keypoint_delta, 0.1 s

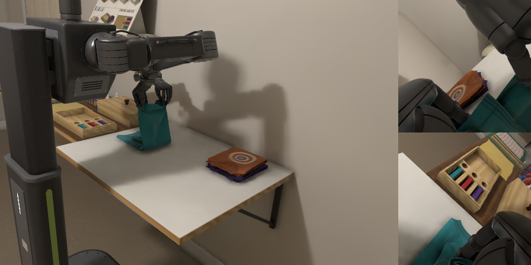R -224 413 1355, 14 98 -15, -70 20 68, 0, tips 11 30 105, 18 42 105, 3 41 106, -11 39 102, -23 40 91. L -134 411 1438, 16 97 -16, -70 22 68, 0, tips 13 -33 104, 18 -45 106, 5 -45 107, -11 -39 103, -24 -40 92. Base. Camera 1385, 2 35 94, 100 -7 0

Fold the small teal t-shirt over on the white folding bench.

R477522522503499496503499496t508542474i497477487m502487493r500499500 L478523522503500496503499496t506460474i497527486m500515492r500500500l500500500 B500500500
